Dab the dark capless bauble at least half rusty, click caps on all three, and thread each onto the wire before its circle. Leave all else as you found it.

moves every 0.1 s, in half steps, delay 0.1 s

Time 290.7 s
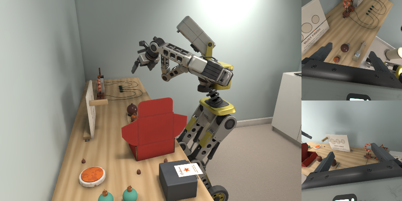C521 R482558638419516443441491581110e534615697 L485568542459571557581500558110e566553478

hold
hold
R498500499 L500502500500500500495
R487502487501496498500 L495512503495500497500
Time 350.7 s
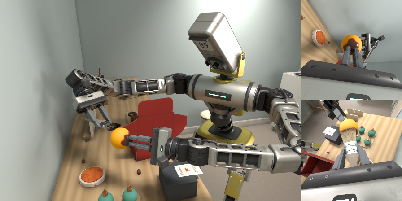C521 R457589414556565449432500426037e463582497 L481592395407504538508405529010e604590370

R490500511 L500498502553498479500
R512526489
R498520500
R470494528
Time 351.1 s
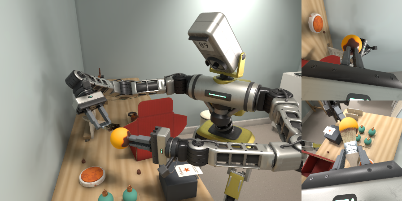C521 R457590414556565449433500426037e463583498 L481592396407504538494400495010e604587369

R459486536
R468492528 L500500500500500500500
R478496518
R483498514
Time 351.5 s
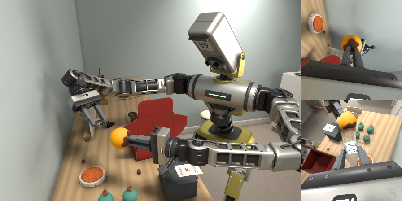C521 R449589421556565449433500426037e463581499 L481592396408504538494400495010e604587369

hold
hold
hold
L500488500
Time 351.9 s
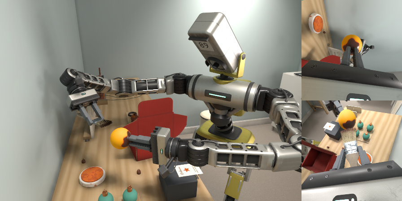C521 R448589422556565449433500426037e463580499 L481592396408504538494400495010e604587369

L500474500
L500458500
L500450500
L500456500
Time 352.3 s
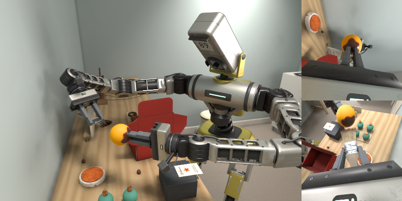C521 R448589422556565449433500426037e463580499 L481587395408503538494400495010e604583369

L500468500
L500482500
hold
hold
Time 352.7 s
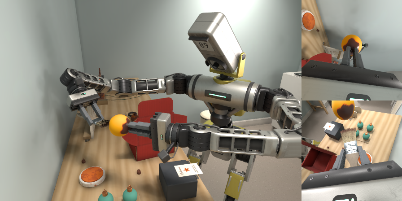C521 R448589422556565449433500426037e463580499 L481579395408504538494400495010e604577369

hold
R498496500 L500498500
R498486500e498480500 L500488500e500480500
R500472500e499466502 L500472500e500464500
R500458502e500460500 L500456502e500456500
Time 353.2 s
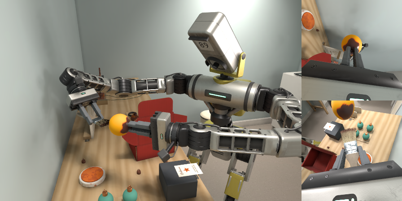C521 R448587422556565449433500426037e462579499 L481578395408504538494400495010e604576369

R500450500e500456498 L500450500e500452500
R500456500e500458498 L500456500e500458500
R500462500e500464500 L500464500e500464500
R500466500e500466500 L500466500e500466500
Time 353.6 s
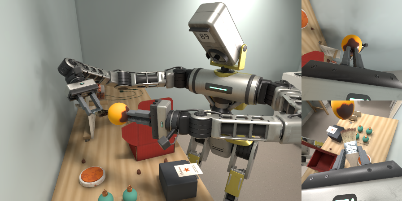C521 R448578422556565449433500426037e462569499 L481568395408504538494400495010e604566369

R500466500e500466500 L500466500e500466500
R500468500e500468500 L500468500e500468500
R500468500e500468500 L500470500e500470500
R500466500e500468500 L500466500e500468500
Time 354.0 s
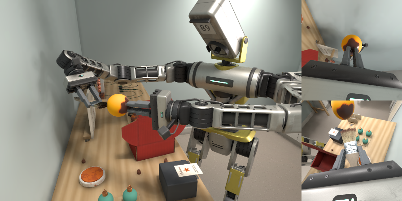C521 R447569422556565449433500426037e462560499 L481560396408504538494400495010e604556369

R500470500e500470500 L500470500e500470500
R500472500e500470500 L500470500e500470500
R500468500e500468500 L500468500e500468500
R500466500e500466500 L500466500e500468500
